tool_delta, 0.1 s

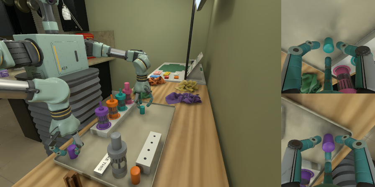R -272 386 378, -1 100 0, -90 0 43, 39, tips 0 -27 146, 24 14 146, -24 14 146. L 4 363 691, 0 100 0, -63 0 -77, 45, tips 0 31 146, 27 -15 147, -26 -15 147. Base. Camera 431, -1 39 92, 100 2 0

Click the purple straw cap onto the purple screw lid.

R500500500500500500493t500504500i496498500m502499500 L500500519500500500501t500500500i500500500m500500500 B500500500
